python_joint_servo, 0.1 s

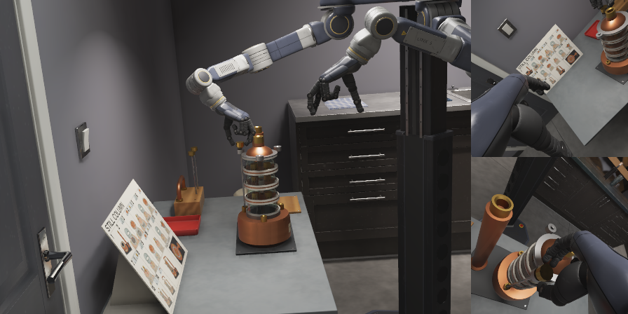R joints 34 71 -83 44 102 -104 -126, 504 -243 336, 0 1 -100, -74 67 1, 32, tips 14 23 124, 24 71 126, 7 70 125, -10 40 66, -22 39 60. L joints 59 71 -67 92 85 -79 -23, 514 229 491, 0 0 -100, -64 77 0, 96, tips 15 12 123, 24 -106 124, 6 -106 125, -10 -41 66, -21 -39 60. Torso joints 808. Base. Camera 1533 1309 753, -53 -81 -24, -83 56 -8
right.servo_j([0.585, 1.248, -1.451, 0.767, 1.783, -1.812, -2.204])
right.gripper.move(0.032)
right.move_thumb(0.014, 0.023, 0.124)
right.move_index(0.024, 0.071, 0.126)
right.move_middle(0.007, 0.070, 0.125)
right.move_ring(-0.010, 0.040, 0.066)
right.move_little(-0.022, 0.039, 0.060)
left.servo_j([1.027, 1.243, -1.161, 1.611, 1.490, -1.376, -0.403])
left.gripper.move(0.096)
left.move_thumb(0.015, 0.012, 0.123)
left.move_index(0.024, -0.106, 0.124)
left.move_middle(0.006, -0.106, 0.125)
left.move_ring(-0.010, -0.041, 0.066)
left.move_little(-0.021, -0.039, 0.060)
torso.move(0.808)
base.move(0.000, 0.000, 0.000)

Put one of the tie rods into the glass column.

right.servo_j([0.439, 1.302, -1.559, 0.675, 1.711, -1.931, -2.602])
right.gripper.move(0.024)
right.move_thumb(0.015, 0.027, 0.124)
right.move_index(0.024, 0.065, 0.126)
right.move_middle(0.007, 0.066, 0.125)
right.move_little(-0.021, 0.039, 0.060)
left.servo_j([1.027, 1.244, -1.160, 1.612, 1.491, -1.377, -0.402])
left.move_thumb(0.015, 0.012, 0.122)
left.move_index(0.024, -0.107, 0.124)
left.move_ring(-0.010, -0.041, 0.065)
